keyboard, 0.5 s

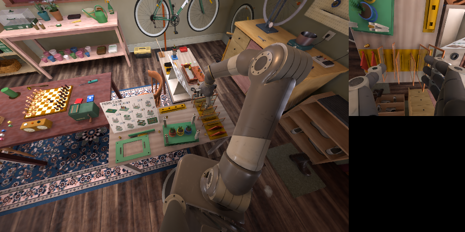R 233 720 594, 5 100 7, -21 -6 98, 96, tips 0 -66 176, 30 52 178, 0 53 178, -30 53 178. Base. Head 16 58. Camera 946, 0 85 52, 100 0 0

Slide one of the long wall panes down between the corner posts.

> d26 f5 w116 q2 j2 x41 thumb 0 16 0 index 0 -18 0 middle 0 -18 0 ring 0 -18 0
